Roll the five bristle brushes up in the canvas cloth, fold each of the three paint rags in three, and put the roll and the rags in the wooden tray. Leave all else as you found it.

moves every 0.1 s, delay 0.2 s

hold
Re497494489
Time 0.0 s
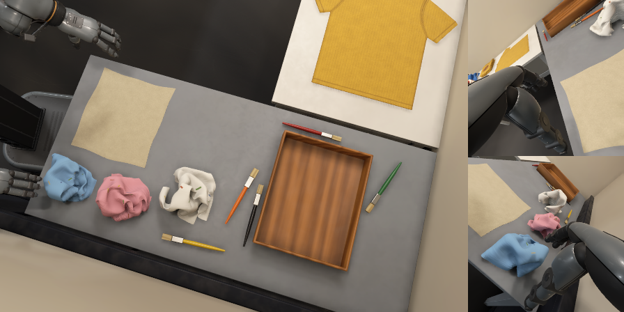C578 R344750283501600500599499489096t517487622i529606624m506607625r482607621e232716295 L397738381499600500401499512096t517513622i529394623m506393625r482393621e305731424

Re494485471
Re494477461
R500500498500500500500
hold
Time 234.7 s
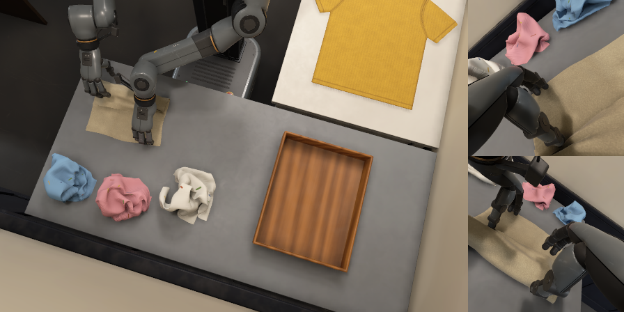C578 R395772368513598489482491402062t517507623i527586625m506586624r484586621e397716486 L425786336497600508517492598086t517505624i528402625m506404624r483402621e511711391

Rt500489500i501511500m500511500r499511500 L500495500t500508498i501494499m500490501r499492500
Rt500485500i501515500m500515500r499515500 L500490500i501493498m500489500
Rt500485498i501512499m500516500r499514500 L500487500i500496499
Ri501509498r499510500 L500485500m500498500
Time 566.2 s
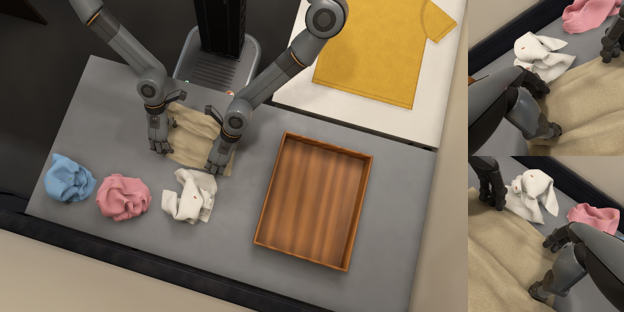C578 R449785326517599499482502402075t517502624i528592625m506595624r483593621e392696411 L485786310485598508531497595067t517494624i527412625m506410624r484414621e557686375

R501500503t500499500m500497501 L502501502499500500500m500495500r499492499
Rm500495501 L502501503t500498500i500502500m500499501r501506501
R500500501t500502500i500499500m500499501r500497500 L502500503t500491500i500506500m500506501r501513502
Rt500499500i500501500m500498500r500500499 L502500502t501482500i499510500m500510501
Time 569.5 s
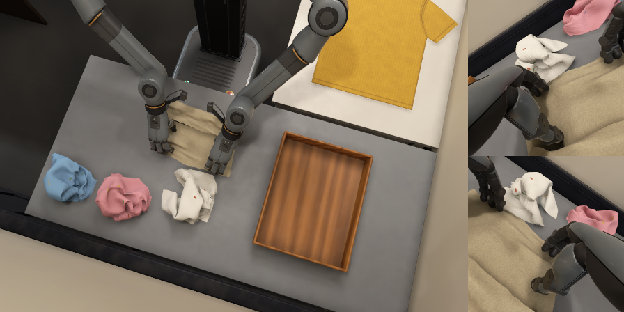C578 R449785324517598495482498402052t517513624i527581625m506581624r484581621e393697412 L485787311483598503531502595077t516500624i528407625m506407624r483407621e559690379

R500502501t500505500i500495500m500495500r500495500 L500503500t501500499
Ri500495500m500495500 L500503501
R500502501t500504500i500495500m500495500r500495500
R500502501t500504500i500495500m500495500r500495500 L500503501r500501500
Rt500504500i500495500m500495500r500495500 Lm500499501
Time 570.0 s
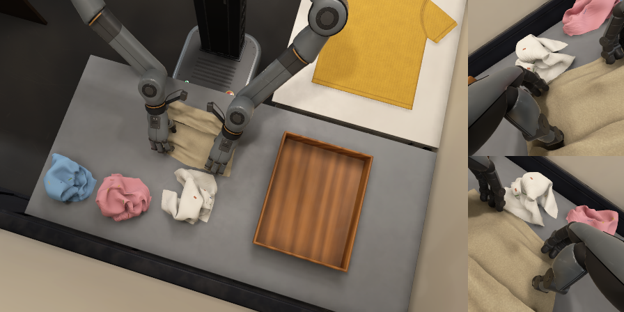C578 R449785324517598495482498402044t517517624i526577625m506577624r485577621e393697412 L485787311483599503531502595077t517499623i528407625m506406624r483406621e559690379

R500502502t500504500i500495500m500496500r500495500 L500502502
Rt500504500i500495500m500496500r500495500 Lm500500501
R501502501t500504500i500495500m500496500r500495500 L500503502
R501502501t500504500i500495500m500496500r500495500
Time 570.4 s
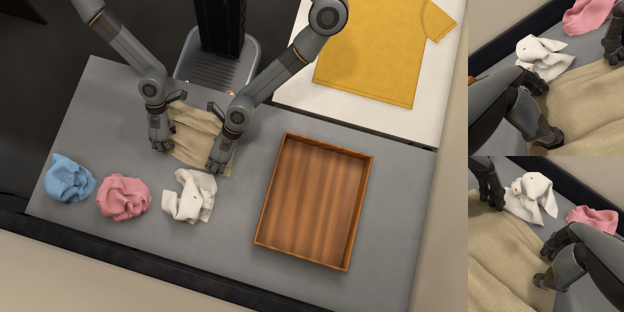C578 R449785324517598495482498402035t517520624i526571625m506572624r485572621e393697412 L485787311483599503531503595077t517499623i528407625m506405625r483407621e559690379

R500502502t500505500i500495500m500496500r500495500 L500503502m500502501
Rt500505500i500495500m500496501r500496500
R500502501t500505500i500495500m500496501r500496500 L501503502m500504500
R500502502t500505500i500495500m500496500r500496500 L501503503
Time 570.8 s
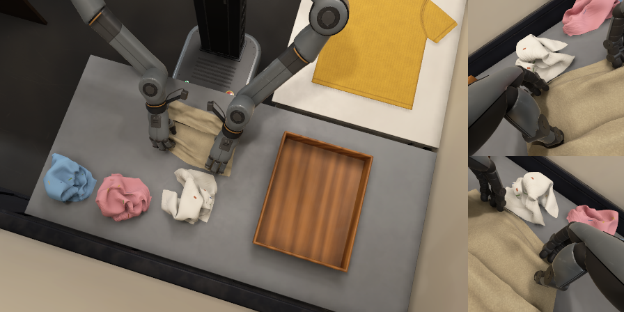C578 R450786325517598495482498402023t517526624i525564625m506567624r486565621e393697412 L485787312483598503531503595078t517499623i528407625m506404625r483407621e560690380

Rt500505500i499495500m500495500r500496500 Lm500505500
R500502502t500505500i499494500m500495500r500496500
Rt500505500i499494500r500496500 L501503502m500505500
R501502502t500505500i499494500m500496501r500496500
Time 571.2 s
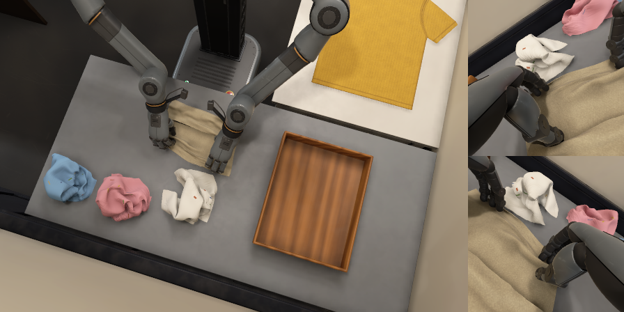C578 R450785325517598495482498402012t517532624i525558625m506562624r486560621e392698413 L485787312483598503531503595077t517499623i528407625m506405625r483407621e560690380

Rt500505500i499494499m500496500r500496500 L501503502
Rt500506499i499494498m500495500r500496500 L501503502
Rt500506500m500495500r500495500
Rt500503499i500497499m500496500r500495500
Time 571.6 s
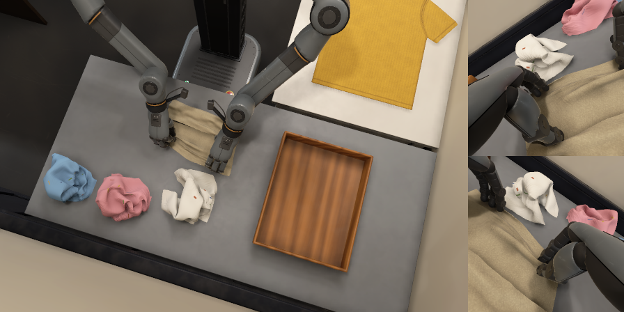C578 R450785326517598495482498402001t517536624i524552625m506557625r487556621e392698413 L485787313483598503532503595076t517499623i528407625m506407624r483407621e560690380

Rt500502499i500498499m500496500r500495500 Lt499500501
R500502501m500495500
Ri500499500
Rt501509498i500496499m500500499r500499500 L501503501
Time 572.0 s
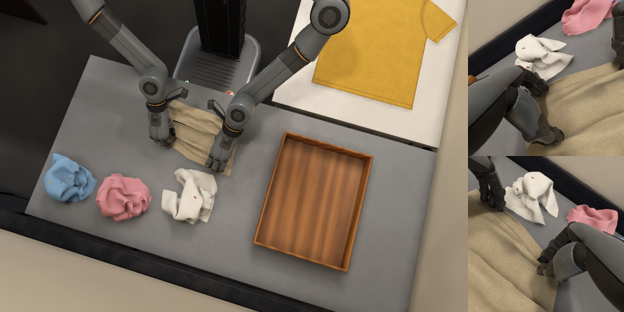C578 R450785326517598495482498402000t516537624i524551625m506552624r487550621e392698413 L485787313483598503532503595076t517500623i528407625m506407624r483407621e560690380

Rt502520493i499490496m500497497
Rt504530488i499484493m500494496
Rt504531486i499482492m500492496 Lm500501501
hold
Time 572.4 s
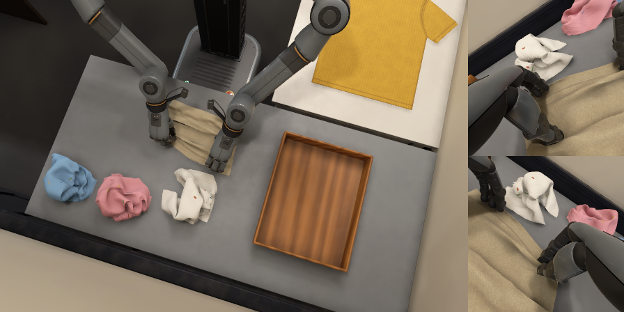C578 R450785326517598495482498402000t516538624i524552625m506551624r487548621e392698413 L485787313483598503532502595075t517499624i528407625m506408624r483407621e560690380

Lt500501499
L501502501
L501500501
L501498500m500501500
L500496498
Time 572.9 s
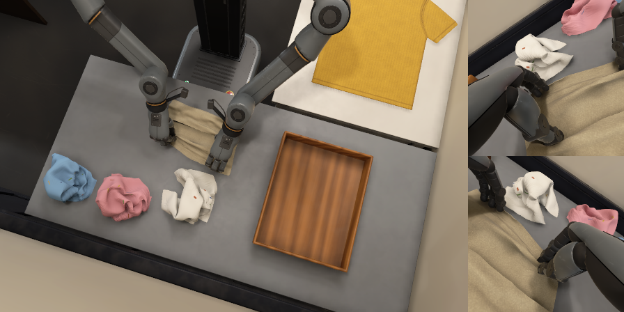C578 R450785326517598495482498402000t516539624i524552625m506551624r487548621e392698413 L485787313483598503532503595076t517500623i528407625m506408625r483407621e560690380

L499496497m500499500
L499497498
L499498498
L498499497
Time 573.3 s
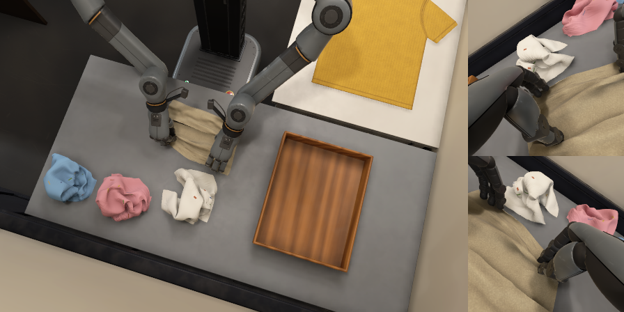C578 R450785326517598495482498402000t516539624i524552625m506551624r487547621e392698413 L486785313483598504531502595076t516500623i528407625m506408625r483407621e561689379

L498500496
hold
hold
L500501500
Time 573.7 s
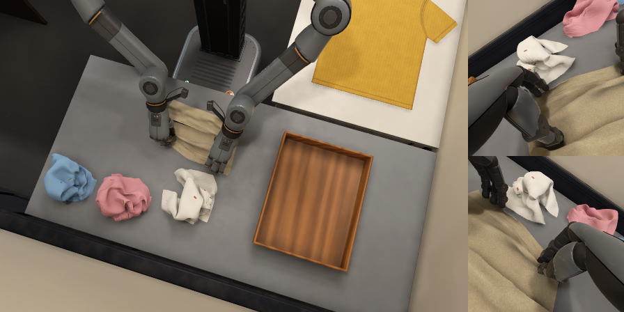C578 R450785326517598495482498402000t516539624i524552625m506551624r487547621e392698413 L485785312483598504531502595076t516500623i528407625m506408625r483407621e560688379

hold
hold
L500500500
hold
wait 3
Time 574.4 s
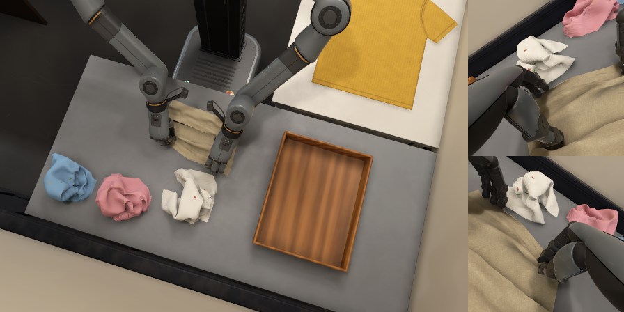C578 R450785326517598495482498402000t516539624i524552625m506551624r487547621e392698413 L485785312483598504531502595076t516500623i528407625m506408625r483407621e560688379

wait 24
L500499499t500503501i500497500m500496500r500496500
L499499498i500496500m500495500
L499499498t500503500m500496499
L499499499e500497498
L500499499e500497498
Le500499500
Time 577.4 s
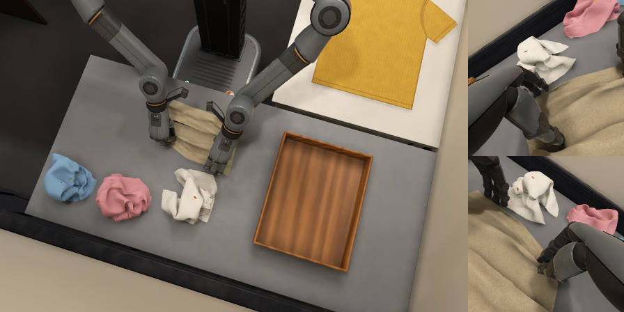C578 R450785326517598495482498402000t516539624i524552625m506551624r487547621e392698413 L485785311483598504531502595084t516503624i528403625m506403625r483403621e560688378

hold
hold
Lt501497500i500502500m500503500r500502500
L500500501t501491500i499508500m500509500r501508500
Lt500488500i499511500m500513500r501512500
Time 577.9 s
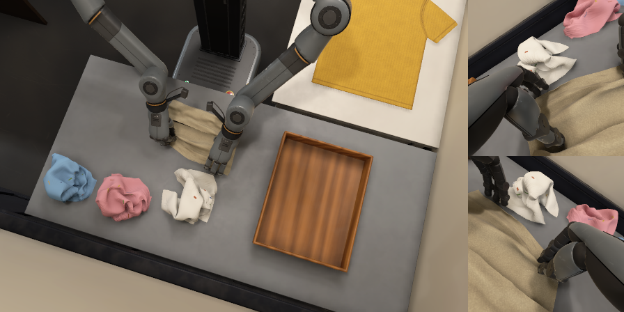C578 R450785326517598495482498402000t516539624i524552625m506551624r487547621e392697413 L485784311483598504531502595085t516504623i528403625m506403624r483403621e560687378

L501501501t500488500i499511500m500512500r501512500
Lt500495500i499509500m500505500r500505500
L500501501t500496500i500504500m500504500r500504500
Li500500499m500501500
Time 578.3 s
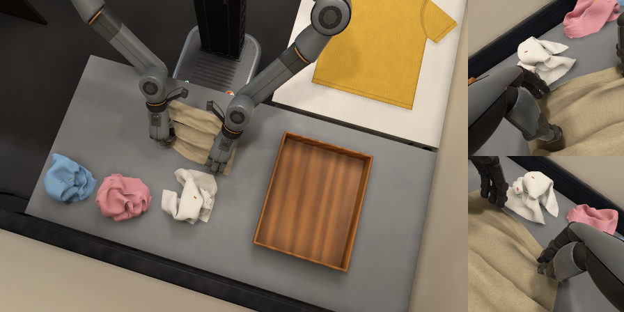C578 R450785326517598495482498402000t516539624i524552625m506551624r487547621e392697413 L485784311483598504531502595061t517492624i527414625m506415624r484415621e560687378

L500501500t500488500i500504500m500504500
L500502500t500499500i500501500m500500501
Lt500492499i499507500m500503500
Lt500504500i500499500m500499500
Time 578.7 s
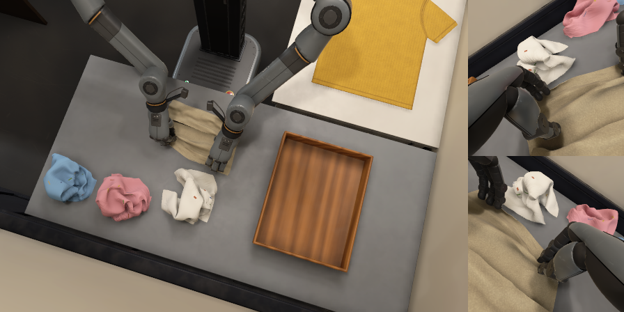C578 R450785326517598495482498402000t516539624i524552625m506551624r487547621e392697413 L485785312483598504531502595052t517487624i527418625m506419624r484418621e560688378

L500501499
Lm500499500
hold
hold
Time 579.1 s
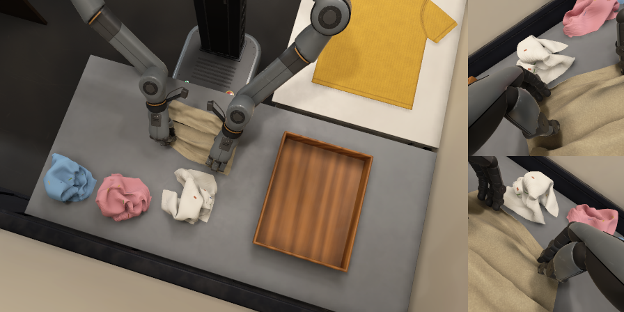C578 R450785326517598495482498402000t516539624i524552625m506551624r487547621e392697413 L485785312483598504531502595049t517485624i527420625m506419625r484418621e560688379

L499502500
L499505500
L500505500
L501503499
L501503500
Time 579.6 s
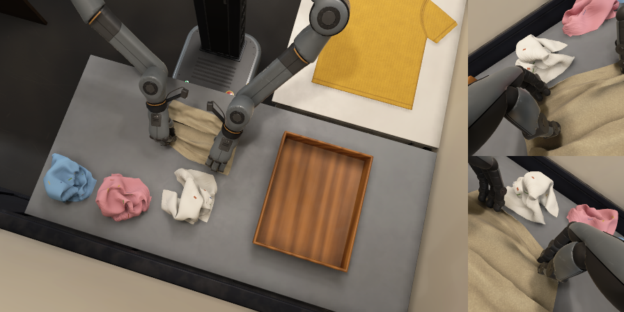C578 R450785326517598495482498402000t516539624i524552625m506551624r487547621e392697413 L485786312483598504531502595052t517487624i527419625m506419625r484418621e559689379

L501503500500500500500
hold
hold
Lt500497500i500503500m500502500r500503500
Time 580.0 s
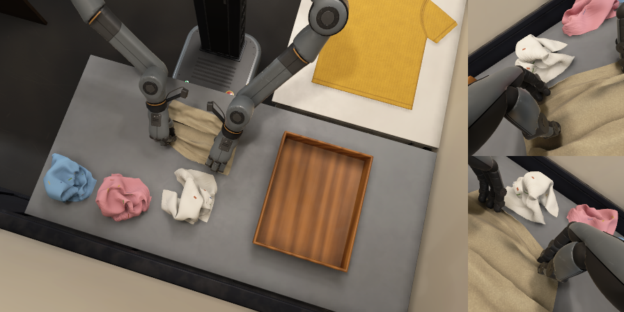C578 R450785326517598495482498402000t516539624i524552625m506551624r487547621e392698413 L485787311483598503532503595052t517487624i527419625m506420624r484419621e559690379

L501503501t500494500i500505500m500505500r500505500
L501503502
Li500505500m500505500r500505500
Lt500496500i500505500m500505500r500505500
L501503502t500496500i500505500r500505500
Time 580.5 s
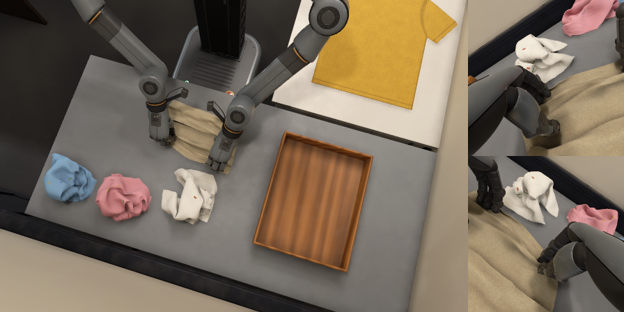C578 R450785326517598495482498402000t516539624i524552625m506551624r487547621e392698413 L485787312483598503532502595044t517484624i526424625m506424624r485423621e559690379

Lt499496500i500505500m500504500r500505500
Lt500495500i499505500m500504500r500505500
L501503501t500495500i499505500m500504501r500505500
L501503502t500495500i499505500m500504501r500505500
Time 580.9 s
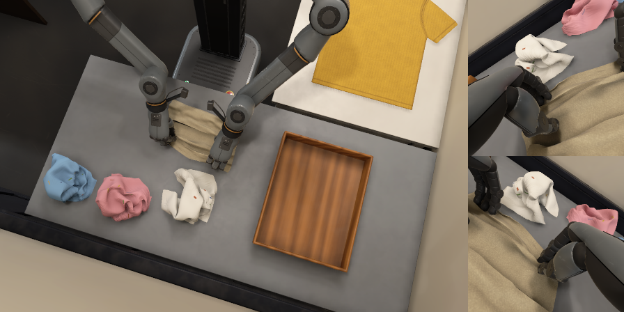C578 R450785326517598495482498402000t516539624i524552625m506551624r487547621e392698413 L485787312483598503532502595035t517481624i526430625m506429624r485429621e560690380

Lt500494500i499506500m500505500r500505500
L502503502t500494500i499506500m500505500r500505500
L502503502t500494500i499506500m500505500r500505500
L501503502t500494500i499506500m500504501r500505500
